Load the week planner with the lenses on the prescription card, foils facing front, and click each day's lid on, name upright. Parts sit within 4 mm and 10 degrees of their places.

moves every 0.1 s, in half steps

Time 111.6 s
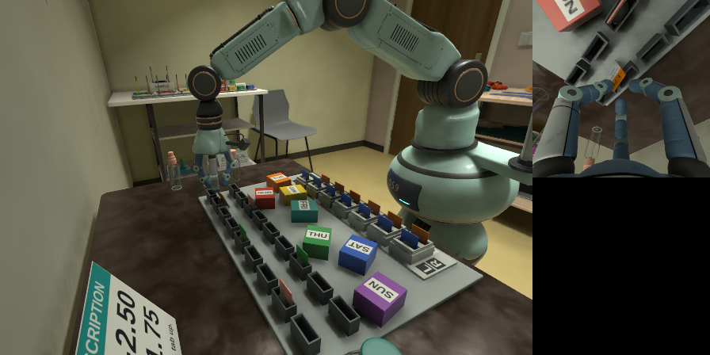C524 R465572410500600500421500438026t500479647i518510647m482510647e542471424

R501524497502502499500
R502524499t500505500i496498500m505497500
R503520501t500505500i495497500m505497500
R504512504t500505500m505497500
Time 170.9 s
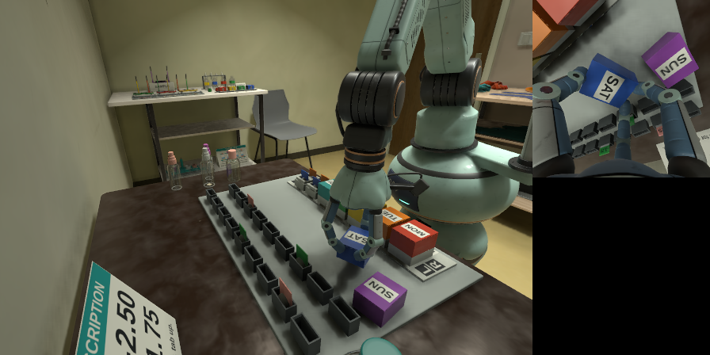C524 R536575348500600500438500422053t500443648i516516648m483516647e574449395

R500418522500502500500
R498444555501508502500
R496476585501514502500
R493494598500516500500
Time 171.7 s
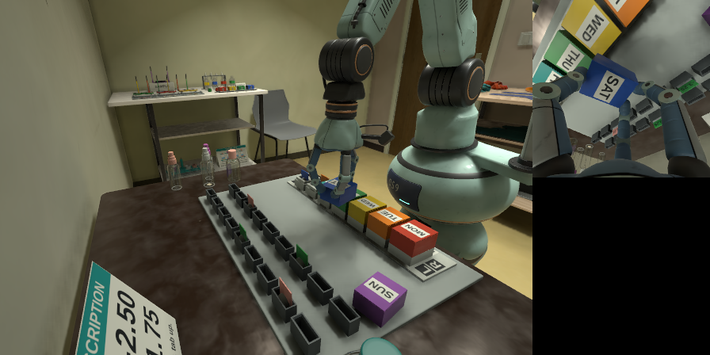C524 R534563384498600498423497437053t500443648i516516648m483516647e582435417

R494500599501520502500
R495500601501518502500
R496500598501518502500
R496500598501518502500
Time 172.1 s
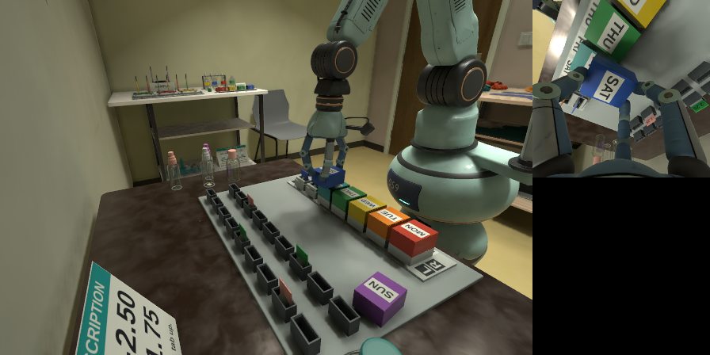C524 R533563406496600498414496449053t500443648i516516648m483516647e584431426

R495502597501518502500
R495510583500516500500
R495518565500512500500
R497514535
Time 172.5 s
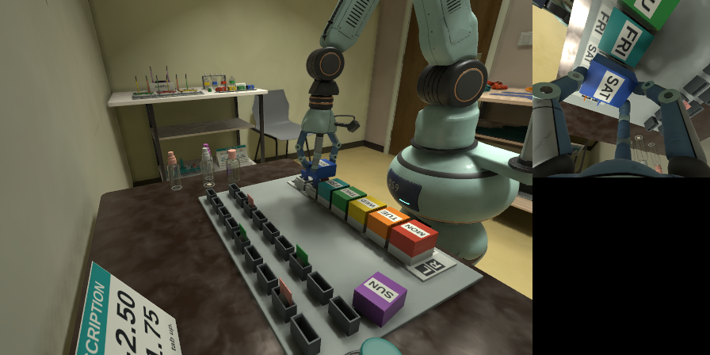C524 R532565421496600497410495457053t500443648i516516648m483516647e584431432

R501506511
R500500500501500502500
R500500500
R500500500
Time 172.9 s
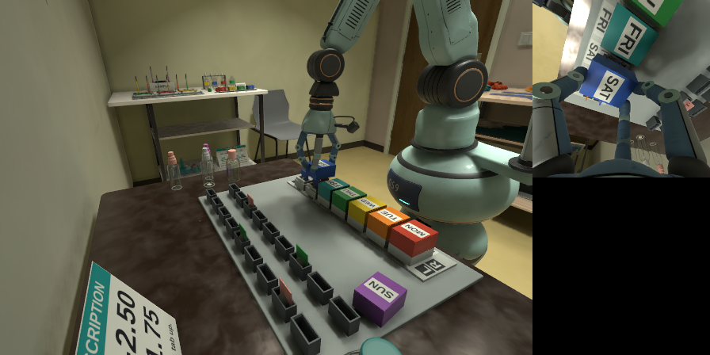C524 R532565423495600498409495458053t500443648i516516648m483516647e584431432

R500502500
R499516498500500496500
R499532498499500494500
R500532500
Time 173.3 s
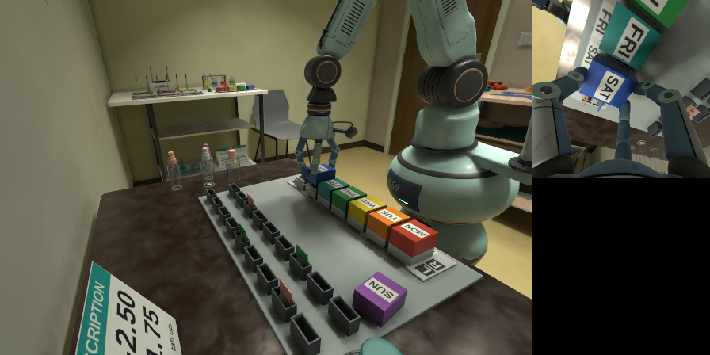C524 R532570423498600498409497458053t500443648i516516648m483516647e580433432

R500526500499498498500
R500520500
R500518500500500500500
R500520500
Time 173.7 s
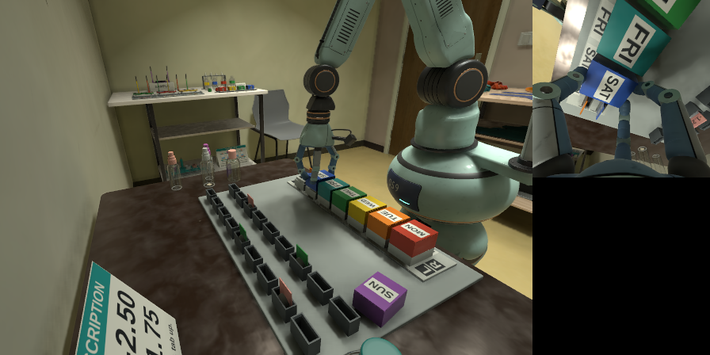C524 R532574423498600497410497457053t500443648i516516648m483516647e575436431

R500522500
R500520500
R500522500
R502518499
